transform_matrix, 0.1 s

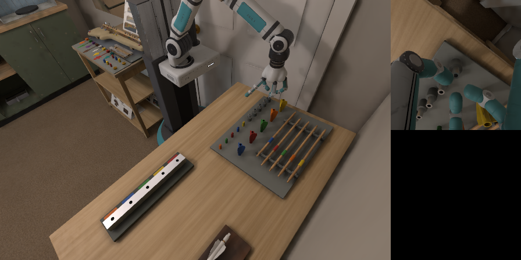R 582 139 67, 0 -1 -100, 98 -21 0, 22, tips 0 -19 132, 112 -36 130, 11 15 133, -11 15 133, -112 -36 130. Base. Camera 977 -563 718, -55 34 -76, 63 76 -11
matrix: 0.209 0.978 0.000 0.582 0.978 -0.209 -0.005 0.139 -0.005 0.001 -1.000 0.067; gripper: 0.022; thumb: 0.000 -0.019 0.132; index: 0.112 -0.036 0.130; middle: 0.011 0.015 0.133; ring: -0.011 0.015 0.133; little: -0.112 -0.036 0.130
base: 0.000 0.000 0.000

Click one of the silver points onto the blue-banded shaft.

matrix: 0.209 0.978 0.000 0.582 0.978 -0.209 -0.005 0.140 -0.005 0.001 -1.000 0.054; index: 0.114 -0.037 0.128; ring: -0.011 0.015 0.132; little: -0.113 -0.037 0.129
